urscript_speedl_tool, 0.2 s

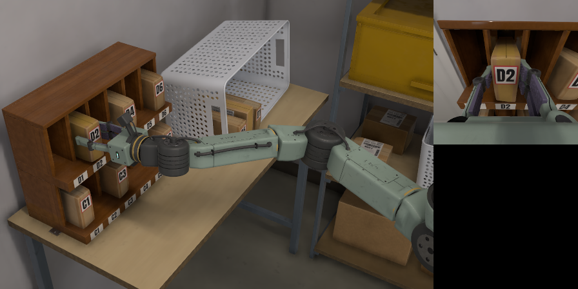R -298 779 1108, -85 13 52, 52 -1 85, 46. Base. Camera 1037, 0 59 81, 100 -1 0

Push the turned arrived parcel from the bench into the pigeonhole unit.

speedl(in_tool([0.000, 0.000, 0.000, 0.00, 0.00, 0.00]), a=5)
rq_move(129)
set_base([0.000, 0.000, 0.00])
